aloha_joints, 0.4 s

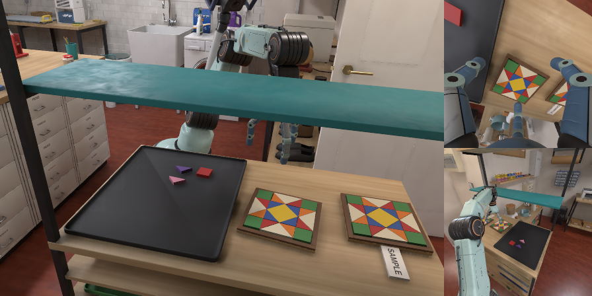R joints 64 21 58 12 95 -54, 297 -450 154, 0 0 -100, 99 -14 0, 120, tips 0 -68 147, 59 34 147, -59 34 147. Torso joints 50. Base. Camera 304 -1233 547, -16 87 -47, 98 21 4
[1.117, 0.367, 1.007, 0.214, 1.663, -0.944, 0.84, 0.000, -0.068, 0.147, 0.059, 0.034, 0.147, -0.059, 0.034, 0.147, 0.050, 0.000, 0.000, 0.000]

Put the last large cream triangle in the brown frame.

done
